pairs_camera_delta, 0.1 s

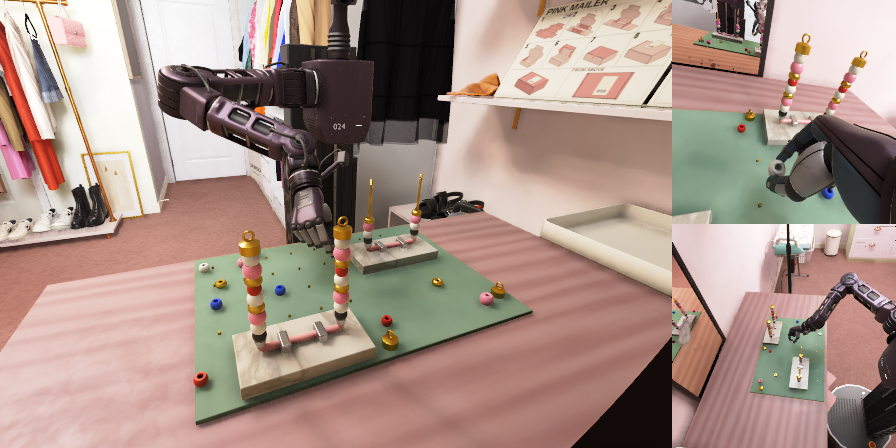R -7 44 585, 40 86 30, -17 40 -90, 8, tips 12 23 105, 13 52 106, 6 37 55, -8 33 50, -18 33 45. Base. Camera 370, 1 -91 -41

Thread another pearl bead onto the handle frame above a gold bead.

position x=+42 y=-43 z=-5 rotation rx=+0.1 ry=-6.7 rz=-3.0 grip=-8 thumb thumb_x=+2 thumb_y=+11 thumb_z=-3 index index_x=+1 index_y=-9 index_z=-3 middle middle_x=+0 middle_y=+1 middle_z=-2 ring ring_x=+0 ring_y=+1 ring_z=-2 little little_x=+0 little_y=+1 little_z=-1 | base forward=+0 left=+0 turn_left=+0.0
